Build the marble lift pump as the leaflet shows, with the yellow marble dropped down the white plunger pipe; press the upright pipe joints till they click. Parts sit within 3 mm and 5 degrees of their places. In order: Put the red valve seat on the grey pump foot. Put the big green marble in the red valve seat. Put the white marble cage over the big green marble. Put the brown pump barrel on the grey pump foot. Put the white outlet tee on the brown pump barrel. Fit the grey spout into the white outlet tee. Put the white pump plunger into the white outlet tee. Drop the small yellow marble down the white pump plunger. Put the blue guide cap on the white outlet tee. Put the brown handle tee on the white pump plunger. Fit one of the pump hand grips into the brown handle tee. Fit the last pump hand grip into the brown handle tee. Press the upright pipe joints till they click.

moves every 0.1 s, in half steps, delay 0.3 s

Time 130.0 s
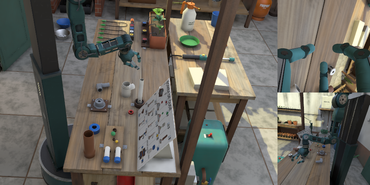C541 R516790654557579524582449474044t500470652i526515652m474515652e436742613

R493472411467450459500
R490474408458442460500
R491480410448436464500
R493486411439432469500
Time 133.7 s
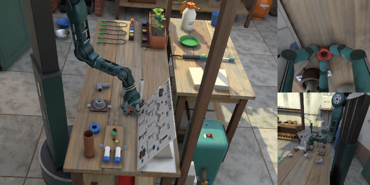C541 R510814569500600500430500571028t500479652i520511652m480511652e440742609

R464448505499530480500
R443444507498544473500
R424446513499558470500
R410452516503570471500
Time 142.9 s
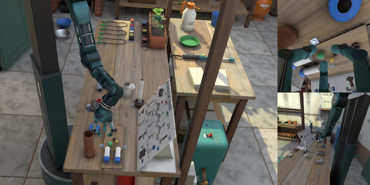C541 R476801512504600491586501551037t500473653i523513653m477513652e454733581

R500500500500500500500
hold
hold
hold
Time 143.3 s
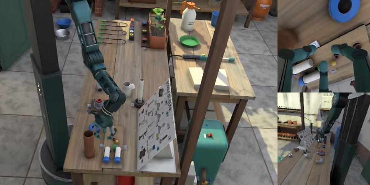C541 R476803511500600500587500549037t500473653i523513653m477513652e457729574

hold
hold
hold
hold
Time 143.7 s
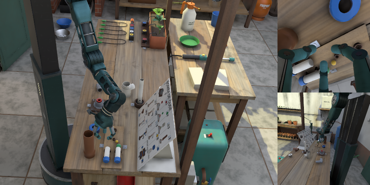C541 R476803510500600500587500549037t500473653i523513653m477513652e457729574

hold
hold
hold
hold
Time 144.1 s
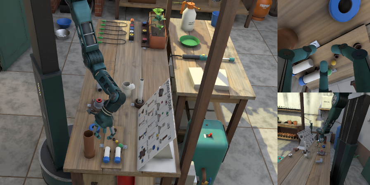C541 R476803511500600500587500549037t500473653i523513653m477513652e457729574

R509502499484524485500
R516502498470548468500
R514502501462564459500
R513496501464570455500
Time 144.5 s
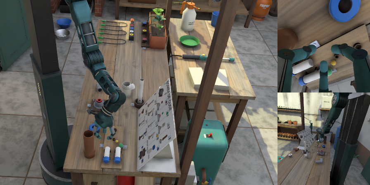C541 R476803511500600500587500549037t500473653i523513653m477513652e457729574

R511494500470576451500
R512492498478580448500
R512492498487580445500
R512492496497580443500
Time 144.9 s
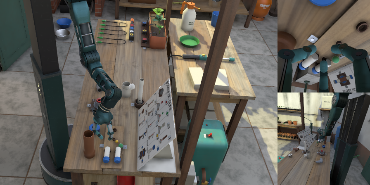C541 R480803510520594472598483512037t500473653i523513653m477513652e451735583

R513494494507580440500
R515496495515578441500
R516496493523576442500
R516494493527576442500
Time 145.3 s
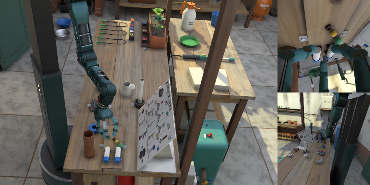C541 R483801509530579447576447463037t500473653i523513653m477513652e446738590

R517494496529574443500
R516494498529574443500
R515490495529576443500
R515488495529578445500
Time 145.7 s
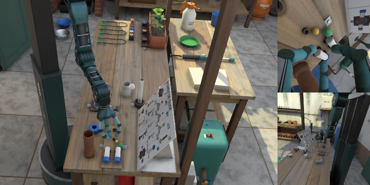C541 R486799507530575441517435426037t500473653i523513653m477513652e444738588

R516486493527580448500
R514488493526582452500
R513492494528584457500
R513496494533584461500
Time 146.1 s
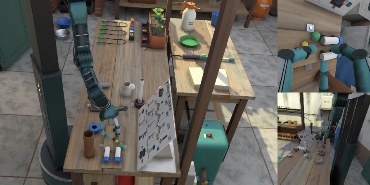C541 R489798506527576441450458424037t500473653i523513653m477513652e442738588

R513500494537582465500
R516504493542580471500
R518508492546576477500
R518508492548574483500
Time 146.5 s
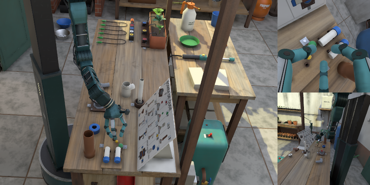C541 R491796505516581444407493464037t500473653i523513653m477513652e442739591

R516508491548572487500
R515508489546570493500
R513512490541564495500
R512514492531554497500
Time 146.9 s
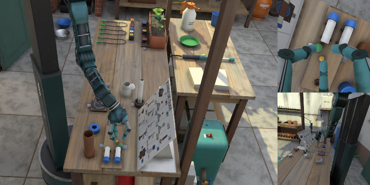C541 R495798504505594467403512521037t500473653i523513653m477513652e446737585

R506516496522536498500
R503514497512520498500
R500510500504510500500
hold
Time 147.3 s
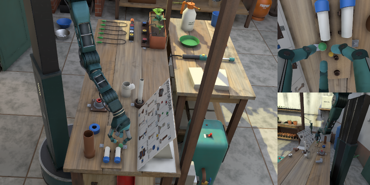C541 R497800502500600495423503564037t500473653i523513653m477513652e453730574

hold
hold
R502516501
R504532500
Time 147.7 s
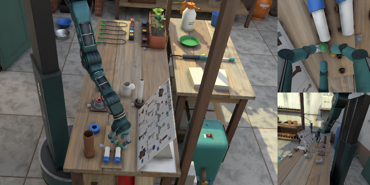C541 R498802502500600500430500571037t500473653i523513653m477513652e455728571

R504538500
R503534499t500503500i497498500m502499500
R499526502t500505500i495497500m504498500
R499516502t500505500
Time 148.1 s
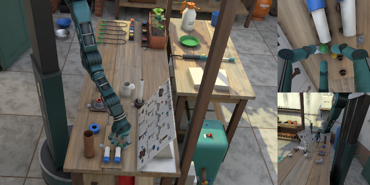C541 R498806502500600500430500571037t500473653i523513653m477513652e456727570

R499508502t500505500i495497500m504498500
Rt500505500i496498500m504498500
Rm504498500
Rt500503498i495497498m504498498
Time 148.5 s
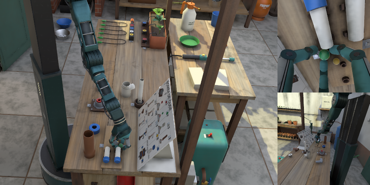C541 R498811502500600500430500571029t500478653i519511653m480512652e458725567

Rt500507497i490494495m509495496
Rt500510495i487492492m512493493
R500496500498498499500m513493493
R499480504493494497500
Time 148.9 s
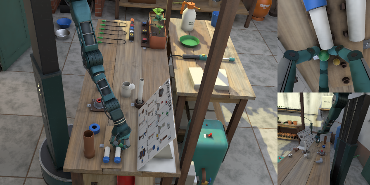C541 R498812502500600500430500571022t500481653i517510653m482510653e458725567

R495464513484488491500
R487458533474478490500
R479462552467468487500i488493494
R468464575460462488500
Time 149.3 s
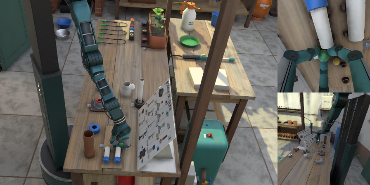C541 R498810502501600498429502570020t500482652i515509652m483510652e456727569

R457462597454456490500
R448464613455454495500
R446468618461454502500
R448472619471452508500
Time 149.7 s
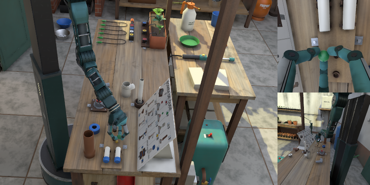C541 R494802511512596477417523551020t500482652i515509652m483510652e443739592

R451476618484448513500
R452482614497446518500
R454488615509446527500
R453496613521446534500
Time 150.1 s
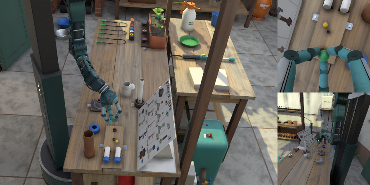C541 R484794535523587457406532513020t500482652i515509652m483510652e429741623

R451502612532448539500
R450508598538454539500
R453514580538462535500
R465516555530474527500
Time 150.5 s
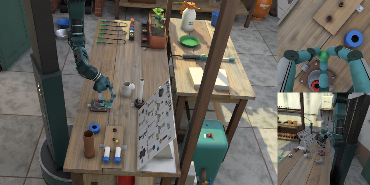C541 R474792559522592469404515476020t500482652i515509652m483510652e426738636

R478518532519486518500
R490514515510494508500
R496506505505498504500
hold
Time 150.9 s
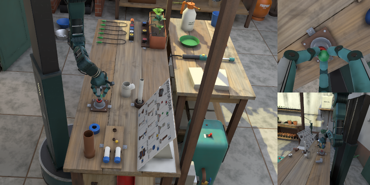C541 R465794577504600496412502453020t500482652i515509652m483510652e426739634

hold
R500502500
R500506500
R499512502
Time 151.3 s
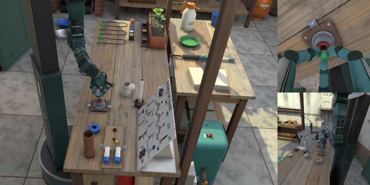C541 R463796579500600500413500450020t500482652i515509652m483510652e426739633

R499516502
R499520502
R500520500
R500518500t500507497i491495496m509494496
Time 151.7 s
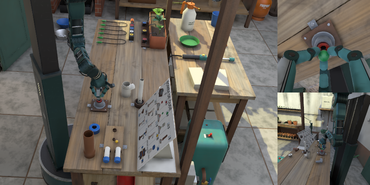C541 R463797579500600500413500451020t500482652i515509652m483510652e426739633

R500512500t500502499i497498499m503498499
R500508500t500499500i501500500m499500500
Rt500499500
Rt500498500i502501500m499501500
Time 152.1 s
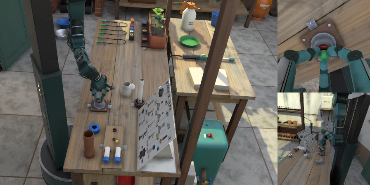C541 R463801579500600500413500451020t500482652i515509652m483510652e426739633

Rt500497500i502501500m498501500
Rt500496500i503502500m497502500
hold
Rm500500499
